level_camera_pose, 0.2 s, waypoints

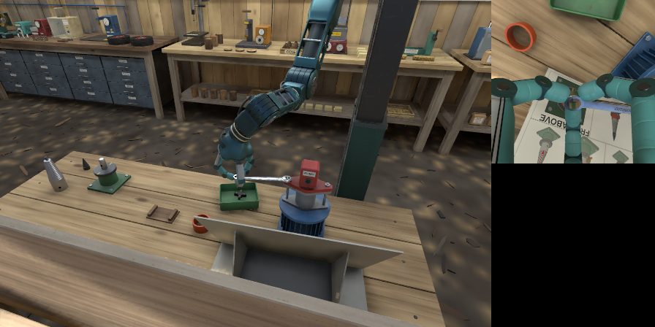R -31 499 643, 0 100 0, 97 0 -26, 13, tips 0 -13 134, 13 7 134, -14 8 134. Base. Camera 692, -1 56 83, 100 1 0
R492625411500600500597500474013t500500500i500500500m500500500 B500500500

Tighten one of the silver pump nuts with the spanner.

R493625417500600500591500459000t499508496i474494479m527489474
